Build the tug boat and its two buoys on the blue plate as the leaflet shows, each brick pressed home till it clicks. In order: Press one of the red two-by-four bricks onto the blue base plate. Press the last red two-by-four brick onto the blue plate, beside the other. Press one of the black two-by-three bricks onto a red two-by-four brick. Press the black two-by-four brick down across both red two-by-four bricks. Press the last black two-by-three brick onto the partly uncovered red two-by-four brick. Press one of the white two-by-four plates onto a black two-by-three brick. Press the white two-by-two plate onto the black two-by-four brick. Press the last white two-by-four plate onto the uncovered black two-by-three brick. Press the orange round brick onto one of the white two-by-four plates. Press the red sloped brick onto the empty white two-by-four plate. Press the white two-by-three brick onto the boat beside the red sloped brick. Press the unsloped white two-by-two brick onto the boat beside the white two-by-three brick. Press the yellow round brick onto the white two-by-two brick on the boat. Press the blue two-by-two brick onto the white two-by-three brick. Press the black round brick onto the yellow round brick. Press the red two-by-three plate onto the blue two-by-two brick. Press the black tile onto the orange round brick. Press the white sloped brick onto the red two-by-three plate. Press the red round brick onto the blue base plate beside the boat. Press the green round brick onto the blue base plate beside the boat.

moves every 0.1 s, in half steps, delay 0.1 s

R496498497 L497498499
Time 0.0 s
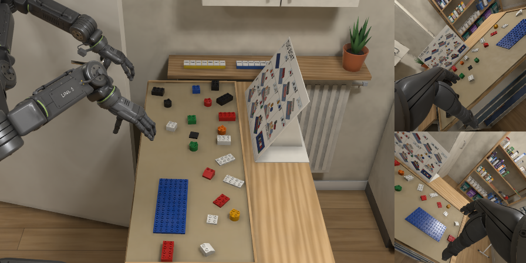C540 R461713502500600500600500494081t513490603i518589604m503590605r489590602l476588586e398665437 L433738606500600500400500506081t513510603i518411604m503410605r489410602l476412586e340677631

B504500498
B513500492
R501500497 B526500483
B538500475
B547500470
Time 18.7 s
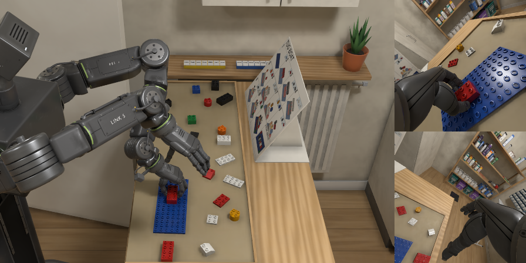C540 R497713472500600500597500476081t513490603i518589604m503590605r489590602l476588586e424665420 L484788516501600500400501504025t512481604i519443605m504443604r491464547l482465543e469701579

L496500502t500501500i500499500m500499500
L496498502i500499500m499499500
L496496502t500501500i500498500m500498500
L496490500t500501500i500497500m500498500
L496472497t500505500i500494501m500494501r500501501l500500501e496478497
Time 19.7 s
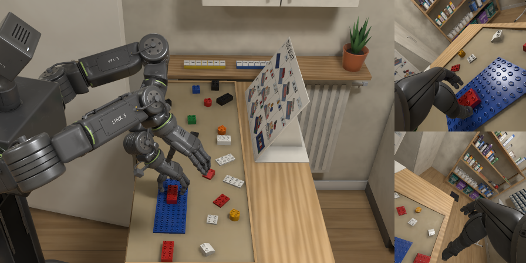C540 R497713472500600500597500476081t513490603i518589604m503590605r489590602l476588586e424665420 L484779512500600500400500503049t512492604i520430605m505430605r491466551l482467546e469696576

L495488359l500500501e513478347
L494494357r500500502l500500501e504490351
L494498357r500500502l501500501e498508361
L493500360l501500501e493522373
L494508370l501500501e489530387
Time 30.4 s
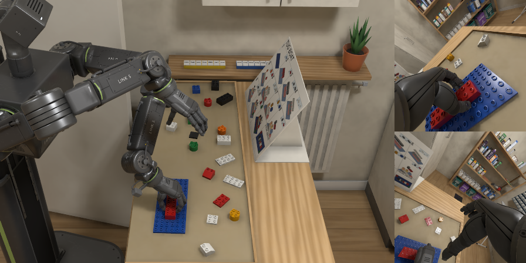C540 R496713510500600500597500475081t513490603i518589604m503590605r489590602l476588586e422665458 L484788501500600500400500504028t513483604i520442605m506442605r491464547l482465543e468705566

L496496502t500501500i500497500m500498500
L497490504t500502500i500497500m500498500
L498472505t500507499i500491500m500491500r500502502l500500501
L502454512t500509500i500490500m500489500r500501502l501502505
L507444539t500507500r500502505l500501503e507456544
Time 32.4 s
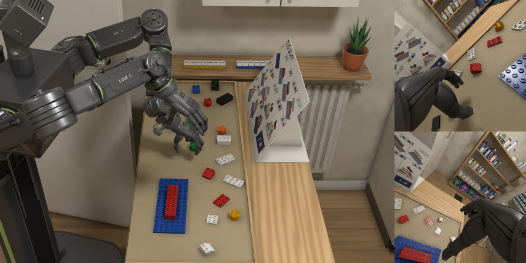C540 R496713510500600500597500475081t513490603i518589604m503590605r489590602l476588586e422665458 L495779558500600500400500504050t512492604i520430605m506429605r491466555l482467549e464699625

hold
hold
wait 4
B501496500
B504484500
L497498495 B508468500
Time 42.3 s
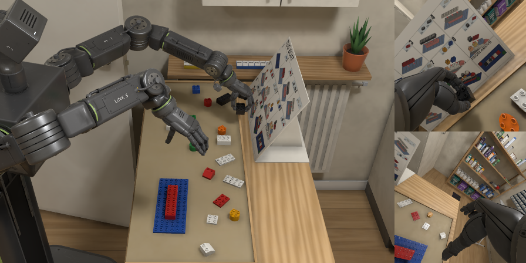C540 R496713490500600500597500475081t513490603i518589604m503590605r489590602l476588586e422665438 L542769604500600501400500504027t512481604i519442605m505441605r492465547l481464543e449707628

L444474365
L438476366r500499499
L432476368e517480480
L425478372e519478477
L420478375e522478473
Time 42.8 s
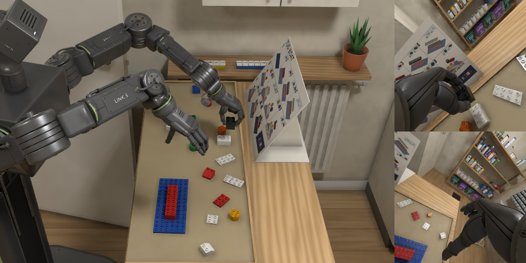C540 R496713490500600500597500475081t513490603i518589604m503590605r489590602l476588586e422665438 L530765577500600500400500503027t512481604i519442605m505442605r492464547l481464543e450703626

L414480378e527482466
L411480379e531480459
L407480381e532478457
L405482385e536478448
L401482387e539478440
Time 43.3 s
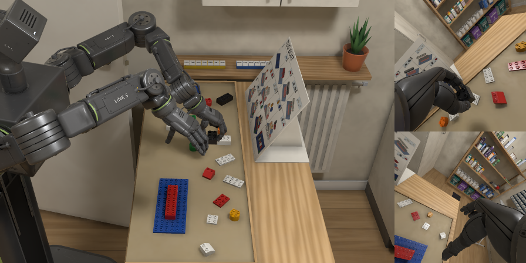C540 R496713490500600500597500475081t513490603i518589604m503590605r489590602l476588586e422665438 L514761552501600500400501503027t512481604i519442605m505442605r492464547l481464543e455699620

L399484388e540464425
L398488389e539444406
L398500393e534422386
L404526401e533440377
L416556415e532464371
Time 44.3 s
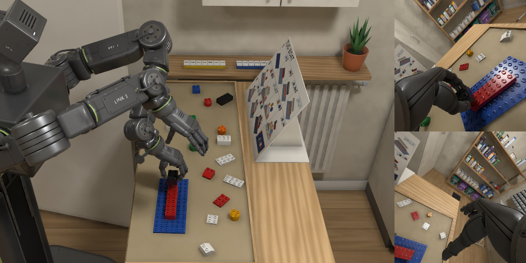C540 R496713490500600500597500475081t513490603i518589604m503590605r489590602l476588586e422665438 L484773520500600500400500503027t512481604i519442605m505442605r492464547l481464543e469689585

hold
hold
hold
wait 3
L499500503
hold
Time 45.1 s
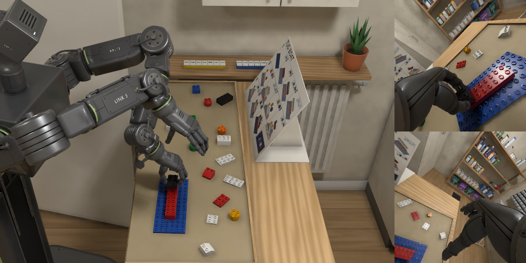C540 R496713490500600500597500475081t513490603i518589604m503590605r489590602l476588586e422665438 L484779520500600500400500503027t512481604i519442605m505442605r492464547l481464543e470692583

L499500503
hold
hold
Li500508498m499508497
hold
hold
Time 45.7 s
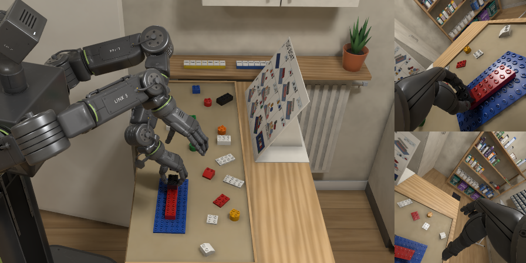C540 R496713490500600500597500475081t513490603i518589604m503590605r489590602l476588586e422665438 L484779521500600500400500503027t512481604i520442605m505442605r492464547l481464543e470692584

hold
hold
L498502501500498500500
L498504501500496500500
L497508499
L499508498
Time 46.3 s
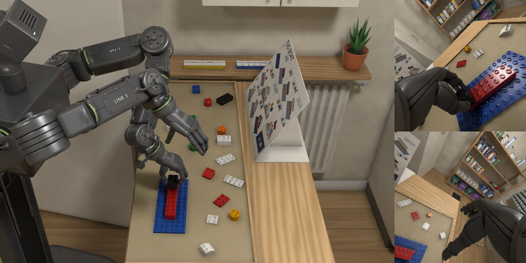C540 R496713490500600500597500475081t513490603i518589604m503590605r489590602l476588586e422665438 L484779521500600500400500502027t512481604i520442605m505442605r492464547l481464543e470692583

L499508498
L498508501
L498508501
L498508501
hold
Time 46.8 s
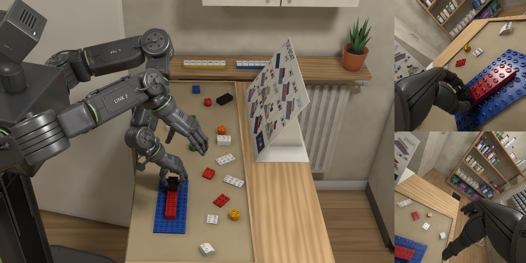C540 R496713490500600500597500475081t513490603i518589604m503590605r489590602l476588586e422665438 L484781521500600500400500501027t512481604i520442605m505442605r492464547l481464543e470694583

hold
hold
L498506501t502481495i499509498m500508497
L498510501t503471490i498514496m500513495r500500501
L498514501t504467487i498516495m500515494
L498518501t504466486i498517494m500516493
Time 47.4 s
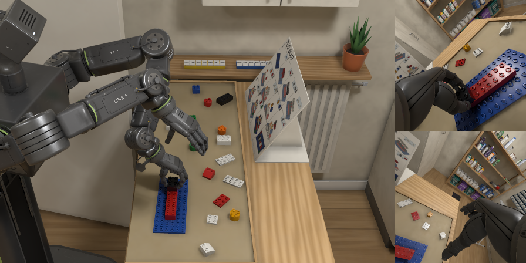C540 R496713490500600500597500475081t513490603i518589604m503590605r489590602l476588586e422665438 L484782521500600500400500501026t512481604i520443605m505442604r492464547l481464543e471694583

L498518501r500499500
L498516501i497517495
L497516499
Lm498515495r500500499
L498516501
hold
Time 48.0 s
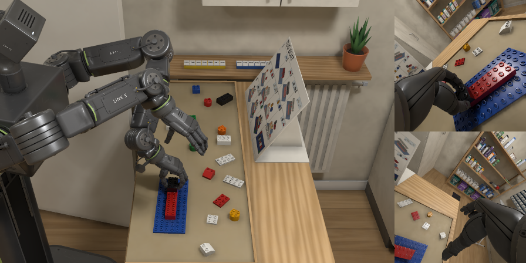C540 R495713490500600500597500475081t513490603i518589604m503590605r489590602l476588586e422665438 L484783520500600500400500501025t512481604i519443605m505443604r492464547l481464543e471695582

hold
L498508501t502482496i499509498m500508498
L498502501t501500500i500501500m500501500
L498500501t500501500i500499500m500499500
L496498502t500501500i500498500m500498500
L496494502t500501500i500498500m500498500e498492496
L496486502t500501500i500497500m500497500
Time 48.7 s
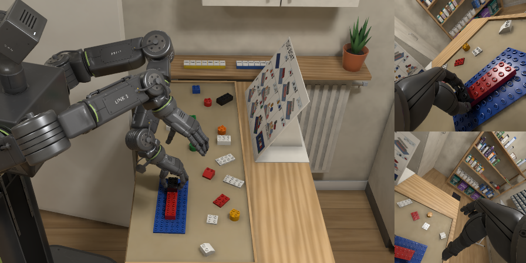C540 R496713490500600500597500475081t513490603i518589604m503590605r489590602l476588586e422665438 L485783521499600500400499501030t512484604i519441605m504441604r492464547l481464543e471696582

L502472499499498498500t500507499i500492500m500492500r500501503l501502502
L512458498500494500500t501509500i500490500m501489501l500501502
L541454492500486500500t501507500m501492501r500502506l500501503
L569460489502478499500i501496500l500501502e497480490
L577472487502476499500r500500503l501502503e501490479
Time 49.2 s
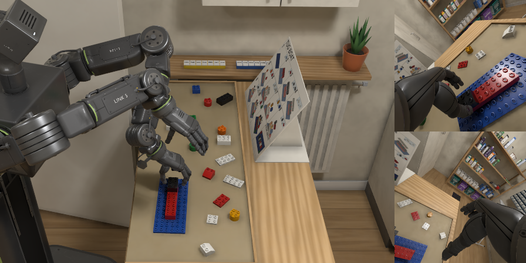C540 R496713490500600500597500475081t513490603i518589604m503590605r489590602l476588586e422665438 L487777520500600500400500498048t512492604i519431605m505430605r492465550l482466545e470692583

L569480489500478500500r500500502l501501503e502498479
L543488491r500500502l501501502
L521494496499492498500l500500502
hold
Lt500499500r500500501
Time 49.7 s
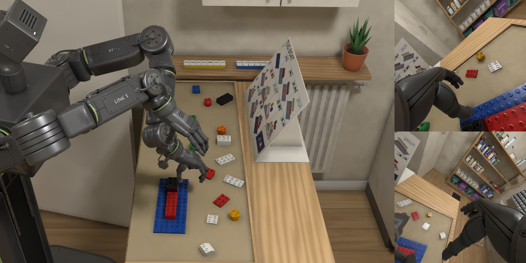C540 R496713490500600500597500475081t513490603i518589604m503590605r489590602l476588586e422664438 L499773518499600500401499485050t513493604i520430605m505429606r492466555l482468549e470690580

hold
hold
B500504505
B499515518
B498530536
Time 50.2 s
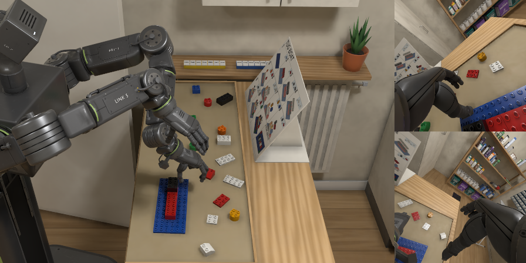C540 R496713491500600500597500476081t513490603i518589604m503590605r489590602l476588586e423664439 L499773520500600500401500484050t513492604i520430605m505429606r492466556l482468550e470691581

B497544552
L500500518 B496551561
B496552562
B497547556
B498536542
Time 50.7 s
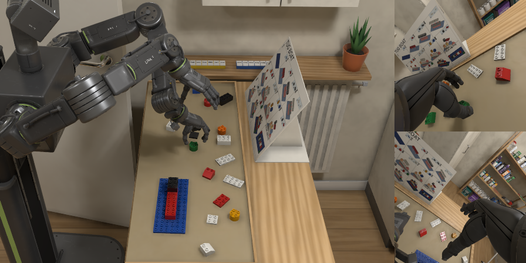C540 R504713543500600499600500495081t513490603i518589604m503590605r489590602l476588586e440664472 L501774571500600499406500465050t513492604i520430605m505429606r492466556l482468550e461691620

B498519524
hold
hold
hold
hold
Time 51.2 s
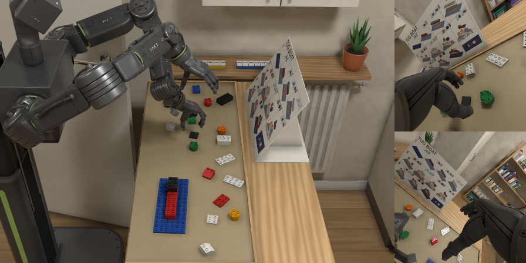C540 R503713554500600500600500501081t513490603i518589604m503590605r489590602l476588586e446665486 L499773583500600500408500460050t513492604i520430605m505429606r492466556l482468550e455691636

hold
hold
hold
hold
hold
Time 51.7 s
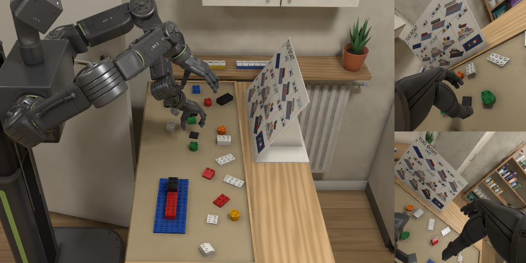C540 R503713556500600500600500501081t513490603i518589604m503590605r489590602l476588586e446664487 L499773585500600500409500460050t513492604i520430605m505429606r492466556l482468550e455691636

hold
hold
L498484501
L497468499
L497456499
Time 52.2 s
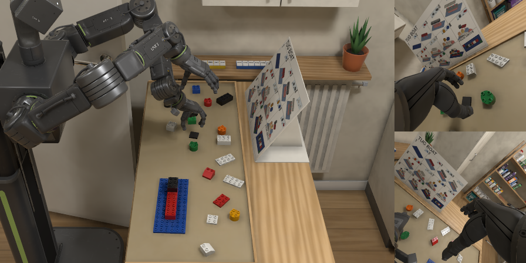C540 R503713556500600500600500501081t513490603i518589604m503590605r489590602l476588586e446664487 L499773584500600500409500460050t513492604i520430605m505429606r492466556l482468550e455690636

L497456499
L497468499
hold
hold
hold
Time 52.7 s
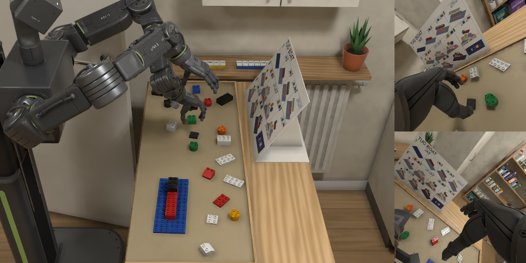C540 R503713556500600500600500501081t513490603i518589604m503590605r489590602l476588586e446664487 L499766584500600500409500460050t513492604i520430605m505429606r492466556l482468550e453687638

hold
B500500497
B498500486
B496499471
B494499457
B493499444
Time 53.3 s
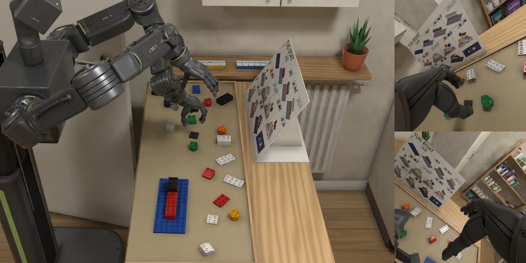C540 R503713551500600500600500497081t513490603i518589604m503590605r489590602l476588586e442664484 L500766579500600500407500463050t513492604i520430605m505429606r492466556l482468550e455687634

B491499434
B490499427
B490499425
B491499425
B491499428
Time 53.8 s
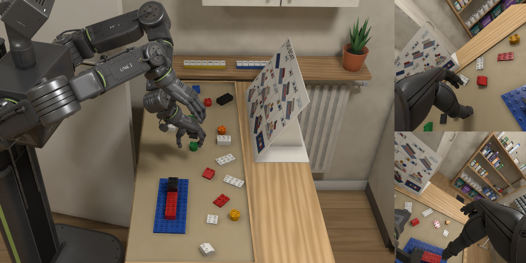C540 R493713519500600500597500474081t513490603i518589604m503590605r489590602l476588586e419664468 L496766548500600500401500486050t513492604i520430605m505429606r492466556l482468550e467687612

B491499435
B493499445
B495499458
B497499473
B498499488
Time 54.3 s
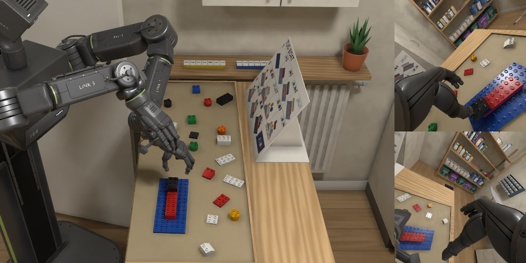C540 R478713493500600500589500454081t513490603i518589604m503590605r489590602l476588586e395664459 L487766520500600500400500508050t513492604i520430605m505429606r492466556l482468550e472687589

hold
hold
hold
hold
hold
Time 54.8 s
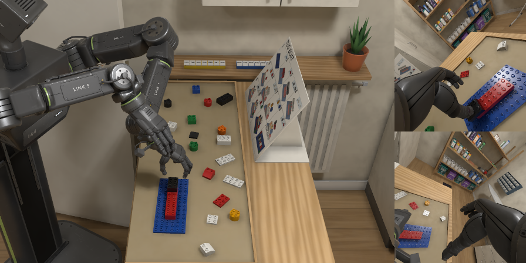C540 R476713491500600500588500452081t513490603i518589604m503590605r489590602l476588586e392664459 L486766517500600500400500510050t513492604i520430605m505429606r492466556l482468550e472687587

L514492511500502500500
L532488524500506500500
L562490547500510500500
L585498564500514500500
L603506577500516500500e507538602
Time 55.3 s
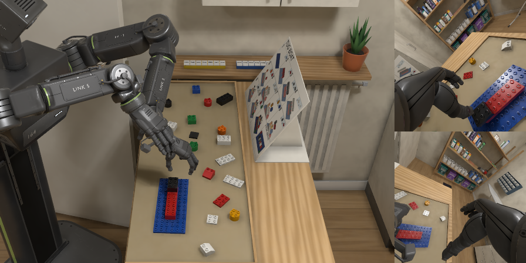C540 R476713490500600500588500452081t513490603i518589604m503590605r489590602l476588586e392664459 L492765521500600500401500513050t513492604i520430605m505429606r492466556l482468550e473687591

L614510585499518498500e506556607
L615512592499520498500e500560608
L612512600499520498500
L608512604499520498500e486546591
L604512606499518498500e484544578
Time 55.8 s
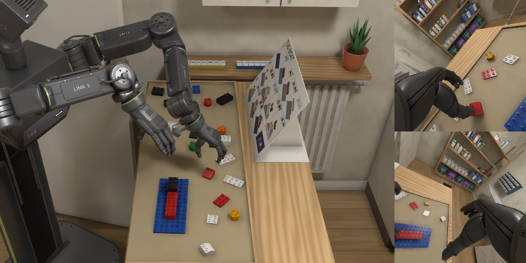C540 R476713491500600500588500452081t513490603i518589604m503590605r489590602l476588586e392664459 L515767539500600500404500526050t513492604i520430605m505429606r492466556l482468550e473696613

L600512611501518497500e481534568
L594514616501518497500
L587514621501520497500
L578514626500520500500
L569514629500520500500
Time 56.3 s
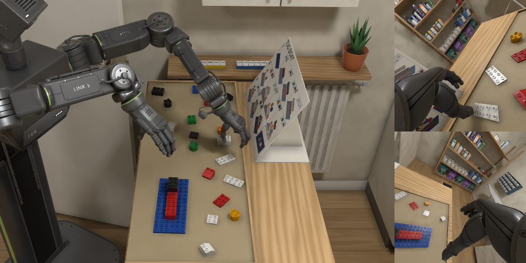C540 R476713491500600500588500452081t513490603i518589604m503590605r489590602l476588586e392665459 L535770562500600500408500539050t513492604i520430605m505429606r492466556l482468550e469702627

L560514633499520498500
L549514639501520497500e479522538
L538514643501520497500
L521514646501518497500
L506514648501520497500
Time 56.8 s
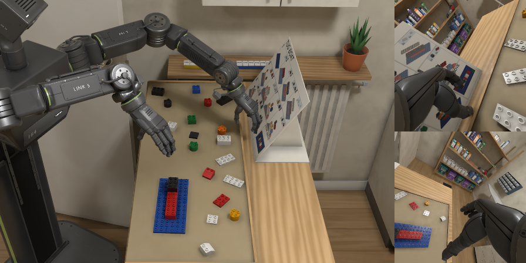C540 R476713491500600500588500452081t513490603i518589604m503590605r489590602l476588586e392665459 L546774590499600500414500552050t513492604i520430605m505429606r492466556l482468550e465708636

L493514648501520497500
L481514647502520499500
L469516644500520500500
L459514643500520500500
L445514638500520500500
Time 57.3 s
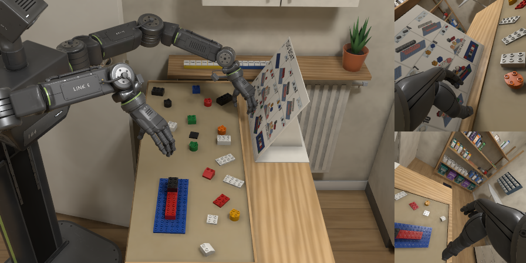C540 R476713491500600500588500452081t513490603i518589604m503590605r489590602l476588586e392665459 L544777620500600500422500563050t513492604i520430605m505429606r492466556l482468550e458713646

L438512633502520499500
L434512622502518499500
L440512605500516500500
L452516577500512500500
L466520551500508500500
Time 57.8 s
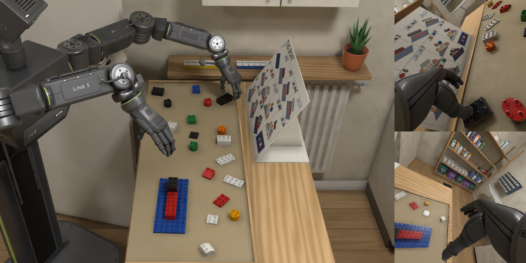C540 R476713491500600500588500452081t513490603i518589604m503590605r489590602l476588586e392665459 L533780645500600500431500572050t513492604i520430605m505429606r492466556l482468550e449715655

L480516526
hold
hold
hold
hold
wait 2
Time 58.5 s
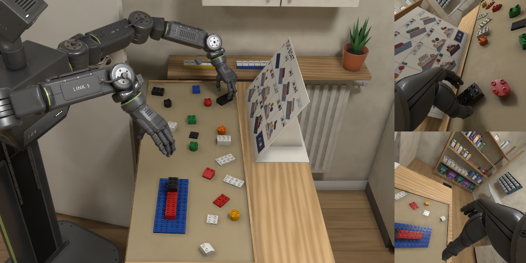C540 R476713491500600500588500452081t513490603i518589604m503590605r489590602l476588586e392665459 L530783650500600500433500574050t513492604i520430605m505429606r492466556l482468550e447716656

L495496496
hold
hold
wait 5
L500516496t500494500i500505500m500505500
L504530494
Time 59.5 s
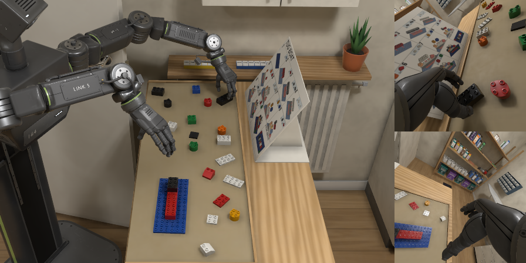C540 R476713491500600500588500452081t513490603i518589604m503590605r489590602l476588586e392665459 L530783649500600500432500574050t513492604i520430605m505429606r492466556l482468550e447716656

L504534494i500505500m500505500
L500524496t500496500i500505500m500506500
Lt500496500i500505500m500506500
Lt500496500i500506500m500506500
Lt500496500i500506500m500506500
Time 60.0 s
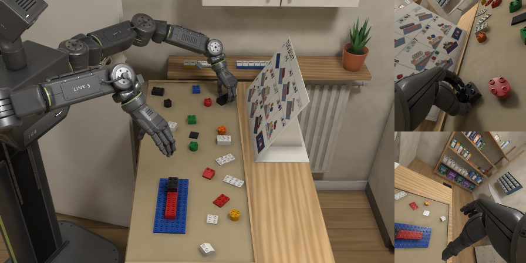C540 R476713491500600500588500452081t513490603i518589604m503590605r489590602l476588586e392665459 L531788648500600500433500574034t513485604i520438605m505438606r492466556l482468550e449718654

Lt500496500i500506500m500506500
Lt500499500i500501500m500501499
L499496498t500493499i499503499m500503498r500500499
L503480492t501487497i499505498m500505497r500500497l500500498
L509462478t501484496i499507498m500507498l501500498
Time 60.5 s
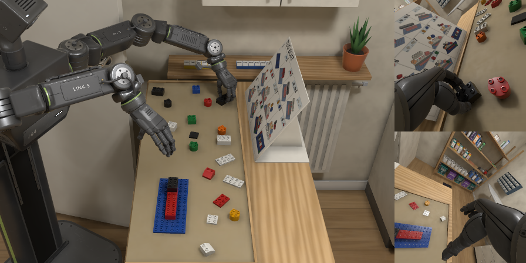C540 R476713491500600500588500452081t513490603i518589604m503590605r489590602l476588586e392665459 L530788648500600500432500574029t513484605i520442606m505442605r492466555l482468550e449718654

L524454447500498500500e512484492
L541460414500496500500t501485497i499508498m499508498r500500498l501499498e528486476
L551470386500494500500r500500498
L555478371500492500500r500500498l500500498
L548482361500492500500
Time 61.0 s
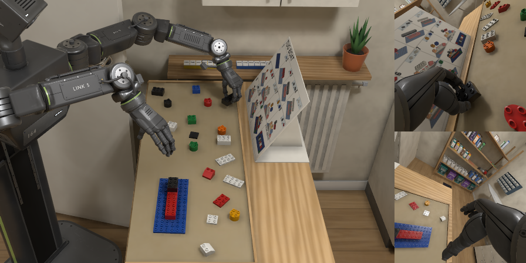C540 R476713491500600500588500452081t513490603i518589604m503590605r489590602l476588586e392665459 L536782637500600500431500573027t513482604i520443605m505443605r492466552l483467547e452715652

L536482356500492500500r500500498l500500498
L519482353501492497500
L506482351501492497500e531482464
L491482352499492498500r500499498l500499499e526478468
Re503498501 L478482352499494498500e527472466
